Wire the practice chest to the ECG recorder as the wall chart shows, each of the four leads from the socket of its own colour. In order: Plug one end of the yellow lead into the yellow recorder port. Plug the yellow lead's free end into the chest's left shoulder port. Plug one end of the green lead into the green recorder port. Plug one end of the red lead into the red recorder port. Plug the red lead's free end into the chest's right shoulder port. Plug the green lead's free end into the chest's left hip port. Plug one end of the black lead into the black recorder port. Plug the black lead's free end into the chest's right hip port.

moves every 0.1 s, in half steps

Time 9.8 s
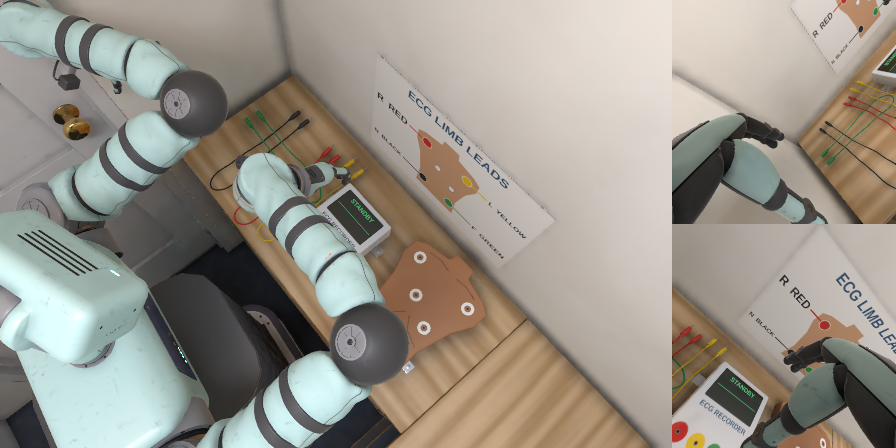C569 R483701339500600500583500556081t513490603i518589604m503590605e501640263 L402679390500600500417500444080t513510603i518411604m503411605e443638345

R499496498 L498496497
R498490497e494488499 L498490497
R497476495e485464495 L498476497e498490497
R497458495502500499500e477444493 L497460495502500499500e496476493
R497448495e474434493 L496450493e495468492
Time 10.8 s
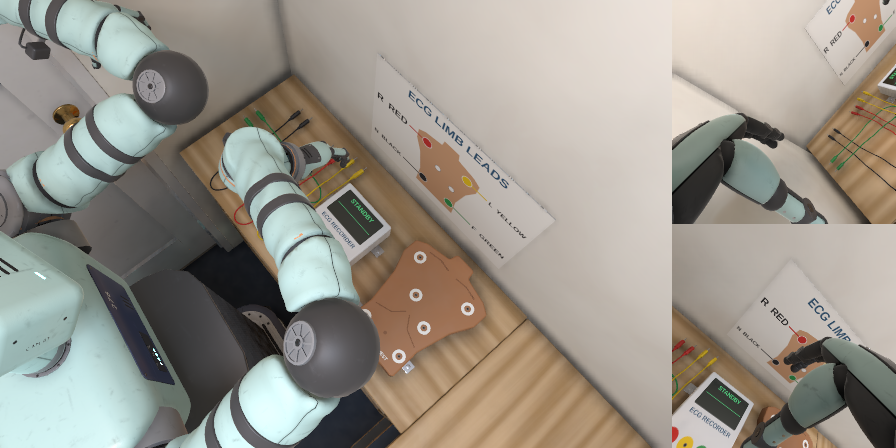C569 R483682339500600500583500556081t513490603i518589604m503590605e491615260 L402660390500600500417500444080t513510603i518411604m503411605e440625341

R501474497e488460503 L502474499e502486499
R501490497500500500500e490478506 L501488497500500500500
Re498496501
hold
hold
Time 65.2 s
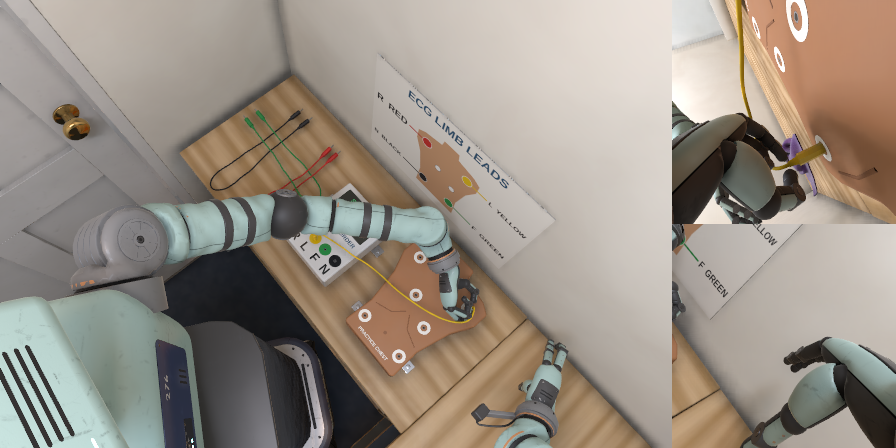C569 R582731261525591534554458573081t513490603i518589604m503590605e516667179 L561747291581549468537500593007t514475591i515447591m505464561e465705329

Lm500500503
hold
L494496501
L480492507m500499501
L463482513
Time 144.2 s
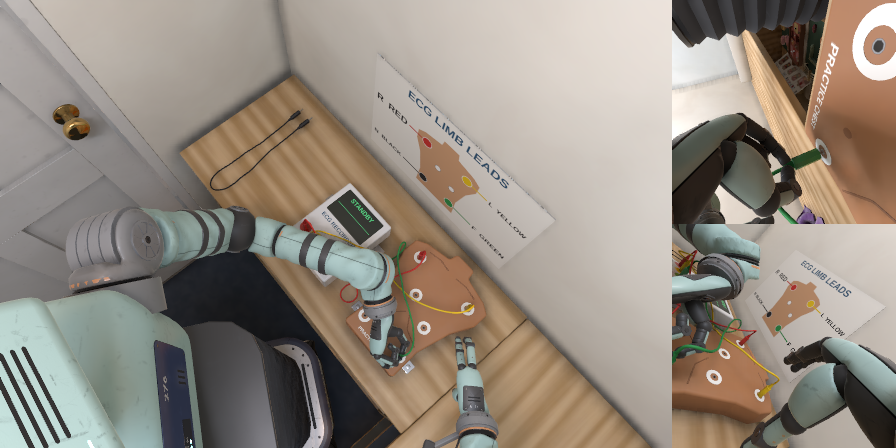C569 R546731261505591542510458590081t513490603i518589604m503590605e516658169 L522747267569558458552500585000t514469590i516455592m506463553e438723329

L500512503
L500514503
L500514503
L499512504
hold
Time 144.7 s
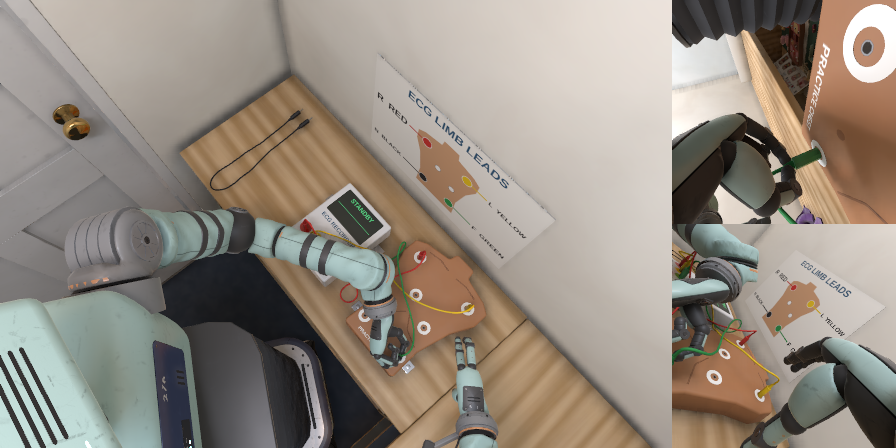C569 R546731261505591542510458590081t513490603i518589604m503590605e516658169 L522748267569558457552500585000t514469590i516455592m506463553e438723328

hold
L502512504
hold
L500510503i501510494
L499506502t501493497i501508496
L497502500t501494497i501507496e496506492
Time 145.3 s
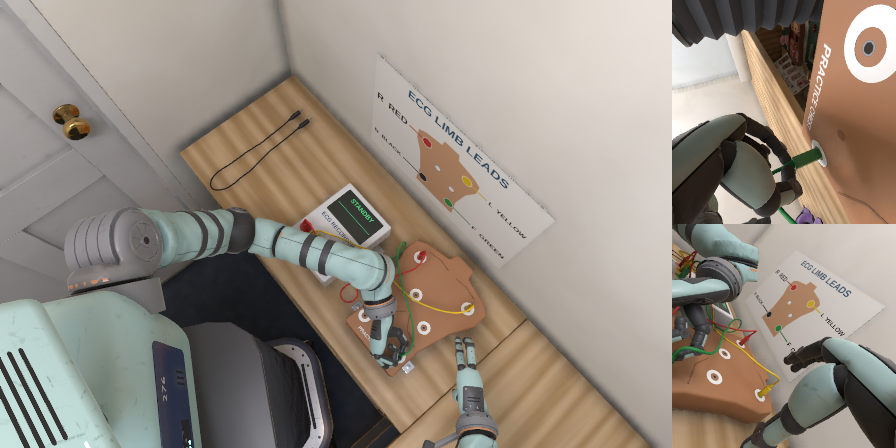C569 R546731261505591542510458590081t513490603i518589604m503590605e516658169 L522748267569559458552500585000t515469590i517455592m506463553e438723328

L497500500t501495498i500506497
L497496500t500496498
L497492500i499505497
L498490499t500497499i500504498m500500501
L498490499m500500502
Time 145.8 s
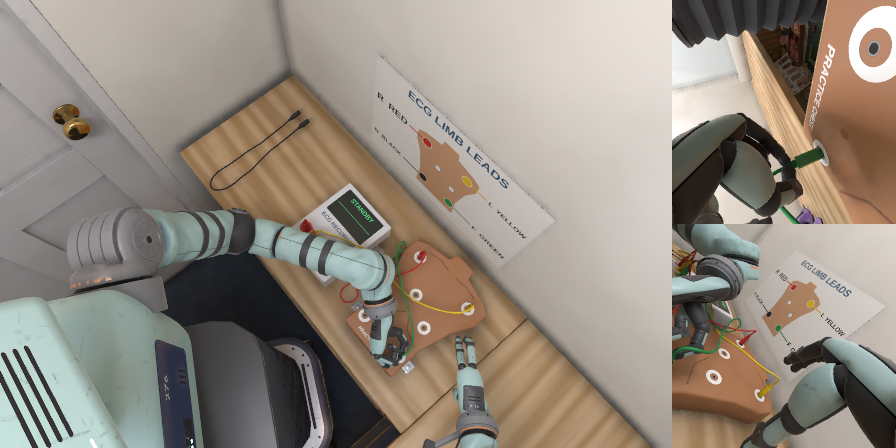C569 R546731261505591542510458590081t513490603i518589604m503590605e516658169 L522748267569559458552500585000t515469590i516456592m506463553e438723328

Lm500500503
Lt500498499
Lm500500502
hold
Lt500500499i500499499m500500502
Lt499504500i499493499m500499503
Lt499507502i498489500m500499503
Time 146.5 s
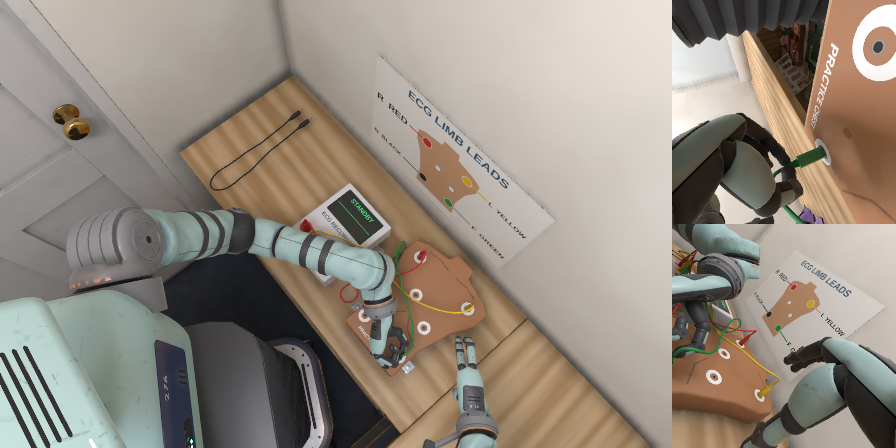C569 R546731261505591542510458590081t513490603i518589604m503590605e516658169 L522747267569559458552500585000t515470590i516454591m506463558e438723328

Lt500507500i499490500m500500502
Lt500505500m500500502
Lm500501503
hold
L496496502
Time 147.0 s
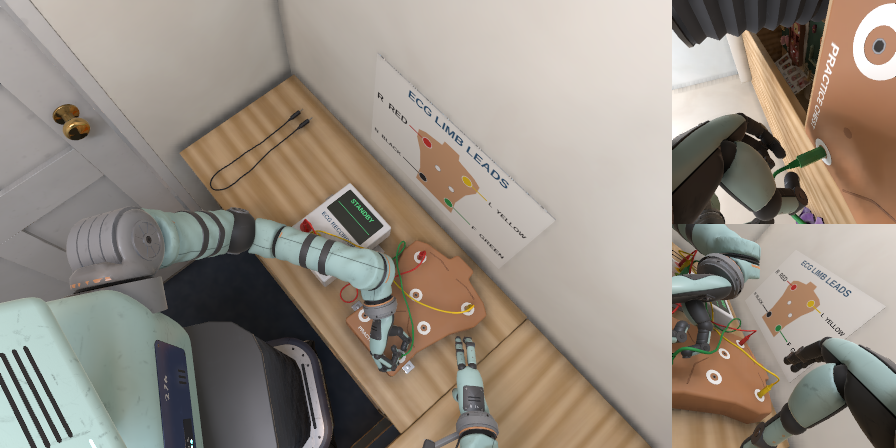C569 R546731261505591542510458590081t513490603i518589604m503590605e516658169 L522747267569559458552500585011t514477590i515444591m506463562e438723328

L483492510
L468484516
L462464522
L462442524503504500500
L467422535513512502500
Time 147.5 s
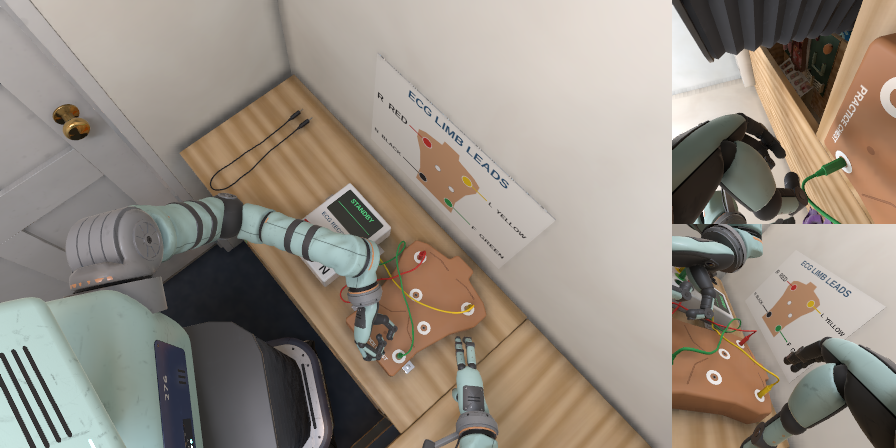C569 R546731261505591542510458590081t513490603i518589604m503590605e516658169 L514737272568560458554498584011t514477590i515444591m506463562e433721335

L469414549523518502500
L467434572529524501500
L460458592532528504500
L456478604535530503500e493424570
L453492607536530505500e486430559
